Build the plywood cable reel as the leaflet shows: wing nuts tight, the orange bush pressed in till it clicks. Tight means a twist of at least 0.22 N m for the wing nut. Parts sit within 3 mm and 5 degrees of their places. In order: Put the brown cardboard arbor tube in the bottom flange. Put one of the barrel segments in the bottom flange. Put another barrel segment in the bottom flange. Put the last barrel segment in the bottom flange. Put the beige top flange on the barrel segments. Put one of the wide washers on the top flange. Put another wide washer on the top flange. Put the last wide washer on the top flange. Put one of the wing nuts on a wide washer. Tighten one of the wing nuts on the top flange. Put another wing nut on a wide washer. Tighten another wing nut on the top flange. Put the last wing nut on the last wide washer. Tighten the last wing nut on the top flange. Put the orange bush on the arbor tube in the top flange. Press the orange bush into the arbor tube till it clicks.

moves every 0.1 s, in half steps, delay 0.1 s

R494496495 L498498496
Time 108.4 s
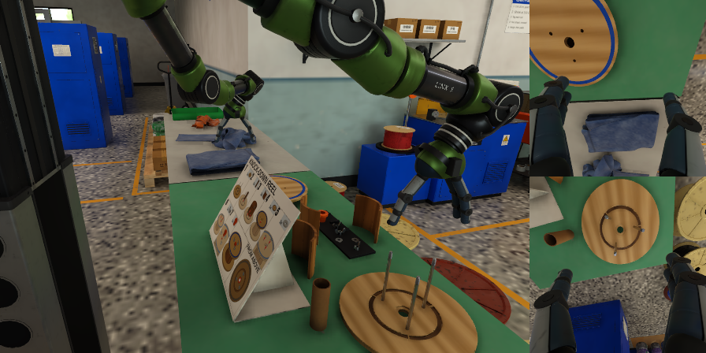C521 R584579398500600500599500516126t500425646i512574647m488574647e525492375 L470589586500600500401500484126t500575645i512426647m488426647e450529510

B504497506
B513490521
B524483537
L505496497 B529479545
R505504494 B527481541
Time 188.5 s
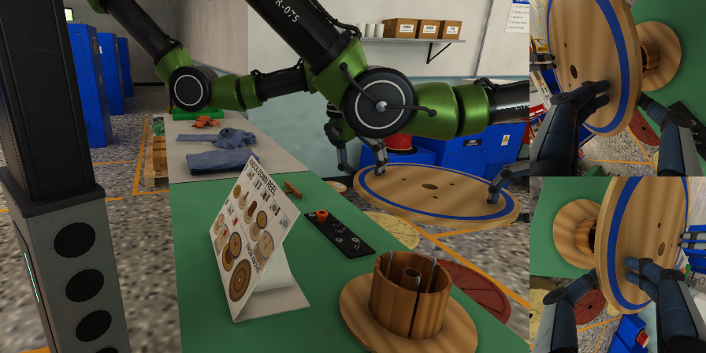C521 R611567387448575541442434547028t500472645i512518646m488518646e543520381 L562567426551576460440565547029t500528645i512481646m488481646e459525455

R496564501e500556500 L496566501e504552499
R496562501e502556499 L494564502e504552499
R496558501e502554499 L494558502e504552499
R496554499e502554499 L496554499e506550498
R496554499e502554499 L496554499e506550498
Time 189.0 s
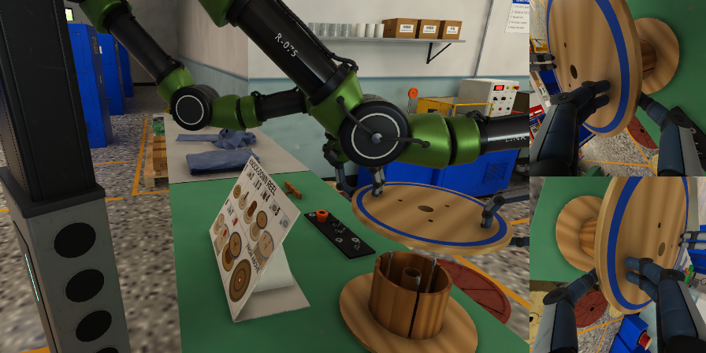C521 R611580387448575540441434547029t500472645i512518646m488518646e543531381 L562579426551576460440565547029t500528645i512481646m488481646e459536455

R496552499e502554499 L496552499e506550498
R496552499e502554499 L496550501e506550500
R496550499e502554499 L496550501e506550500
R496550499e502554499 L496550501e506550500
R496548499e502554499 L496548501e506550500
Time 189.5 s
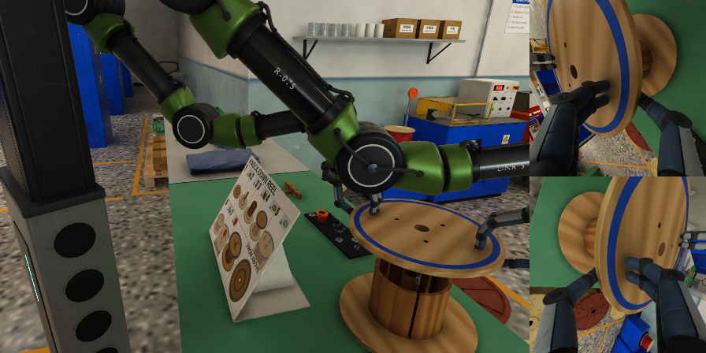C521 R611591387448575540441434547029t500472645i512518646m488518646e543542381 L562591426551576460440565547029t500528645i512481646m488481646e459547455

R496540499t500514496i500494499m500493499e504552499 L496542501e508550500
R498528501e504540499 L496528501e508538500
Lt500487496
hold
R496498499i500492498m500491498
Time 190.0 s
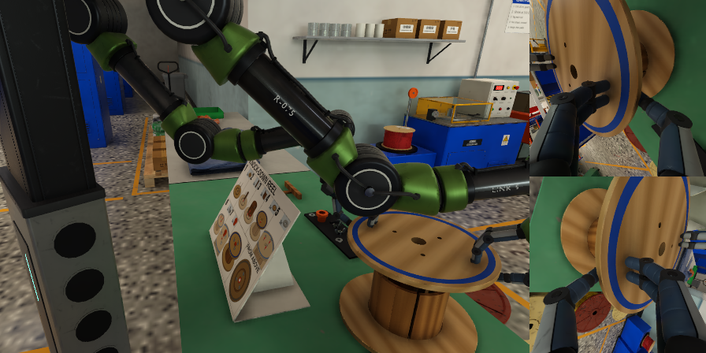C521 R611598387448575541441434547029t500473645i512518646m488519646e543552381 L562598426551576460440565547029t500528645i512481646m488481646e459557455

L496498499
hold
hold
R496524499 L495524497
R495546497 L495548497
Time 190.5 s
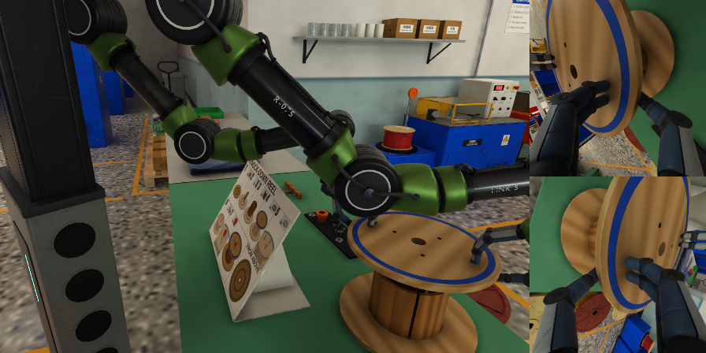C521 R611598387449576541441434547029t500473645i512518646m488518646e543552381 L562598426551576460440565547029t500528645i512481646m488481646e460557455

R493546498 L493550498
R495530497 L495532497
L496514499
R496502499
hold
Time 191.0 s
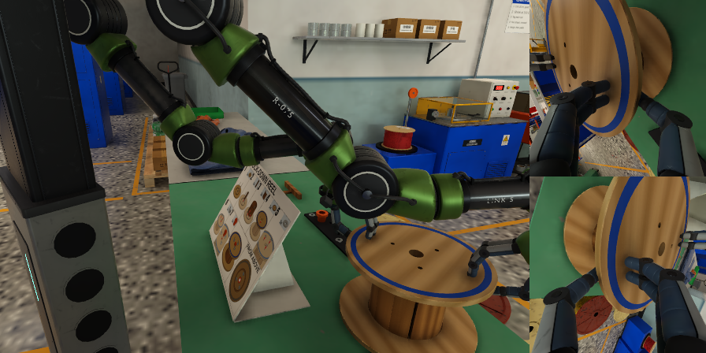C521 R611606386449576541441435547028t500473645i512518646m488518646e542553381 L562605425551576460440565547029t500528645i512481646m488481646e459558455

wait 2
R498500501 L496502499
R499506503498498494500 L496506499
R499510503 L496510499503498503500
R499510503 L496512499
R498510501 L497512499
